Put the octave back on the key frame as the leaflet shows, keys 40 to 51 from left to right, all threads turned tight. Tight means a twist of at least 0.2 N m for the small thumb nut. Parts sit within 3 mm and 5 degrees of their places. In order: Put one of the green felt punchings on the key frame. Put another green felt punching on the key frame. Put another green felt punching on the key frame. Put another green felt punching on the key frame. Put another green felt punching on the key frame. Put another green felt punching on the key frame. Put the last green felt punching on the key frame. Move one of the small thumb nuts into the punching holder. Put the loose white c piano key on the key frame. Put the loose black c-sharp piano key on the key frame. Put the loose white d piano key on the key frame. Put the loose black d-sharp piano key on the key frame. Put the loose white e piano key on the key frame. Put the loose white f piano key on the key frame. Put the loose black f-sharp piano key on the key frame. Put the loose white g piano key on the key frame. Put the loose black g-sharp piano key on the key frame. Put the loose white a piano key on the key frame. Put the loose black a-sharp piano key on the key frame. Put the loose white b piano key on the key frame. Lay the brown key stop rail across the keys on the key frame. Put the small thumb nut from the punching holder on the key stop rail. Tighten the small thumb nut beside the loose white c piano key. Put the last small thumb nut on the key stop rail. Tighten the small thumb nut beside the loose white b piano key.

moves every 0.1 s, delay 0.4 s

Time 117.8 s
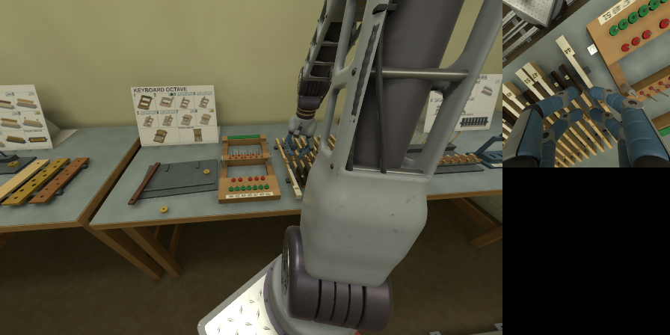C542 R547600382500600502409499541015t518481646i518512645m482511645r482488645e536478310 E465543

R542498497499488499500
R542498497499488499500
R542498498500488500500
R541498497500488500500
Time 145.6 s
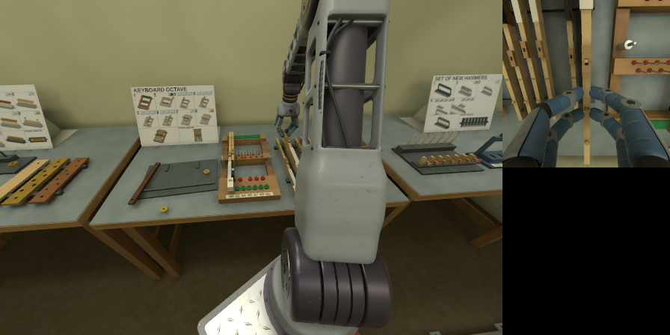C542 R537603423500600501401501490005t519490646i518512646m482511646r482490646e533495340 E465543

R445503498
R447503498
R450504498
R459504498
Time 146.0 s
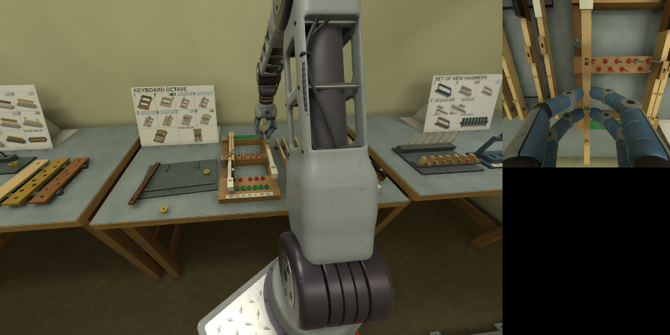C542 R513604421500600501401500490005t519490646i518512646m482511646r482490646e523495340 E465543

R470505498
R483508499
R493511500
R500507500
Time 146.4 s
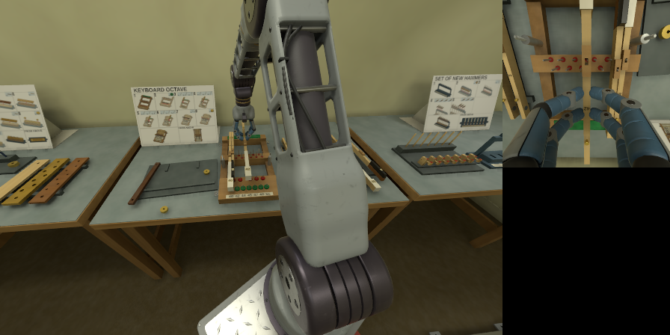C542 R491606421500600501401500490005t519490646i518512646m482511646r482490646e512497341 E465543

hold
hold
R500500500
hold
